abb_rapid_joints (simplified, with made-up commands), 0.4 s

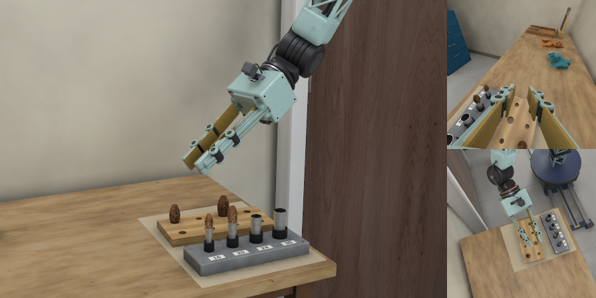R joints 50 54 99 -83 -45 -145, 820 -562 946, 80 15 -59, 18 -98 -1, 34. Torso joints 166. Camera 1323 561 1311, -43 -86 -27, -90 44 1
MoveAbsJ [49.7,53.7,99.1,-83.1,-45.3,-144.9], v10, fine, tool0;
g_MoveTo 33.7;
Set_torso [166.0];

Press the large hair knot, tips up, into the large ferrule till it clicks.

MoveAbsJ [50.6,59.0,96.4,-75.1,-44.1,-150.3], v200, fine, tool0;
g_MoveTo 36.6;
